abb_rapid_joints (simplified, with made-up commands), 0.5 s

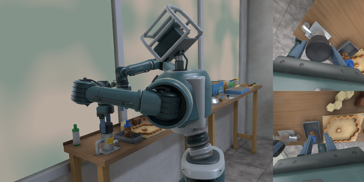R joints 131 60 -125 118 -71 83 -114, 387 -266 1046, 0 1 -100, -25 -97 0, 37. L joints 100 8 -97 92 -80 83 -91, 409 -46 995, -1 -2 -100, 9 -100 1, 74. Torso joints 406. Base. Camera -115 1104 1379, 29 -94 -16, -96 -29 -5
T_ROB_R: MoveAbsJ [131.4,59.5,-125.1,118.2,-71.3,82.5,-114.1], v10, fine, tool0;
T_ROB_R: g_MoveTo 36.8;
T_ROB_L: MoveAbsJ [99.6,7.8,-97.0,92.2,-80.2,83.2,-91.4], v10, fine, tool0;
T_ROB_L: g_MoveTo 74.1;
Set_torso [406.5];
Set_base [0.0,0.0,0.0];

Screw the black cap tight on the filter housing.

T_ROB_L: MoveAbsJ [102.9,7.1,-100.9,91.8,-76.7,79.9,-22.8], v40, fine, tool0;
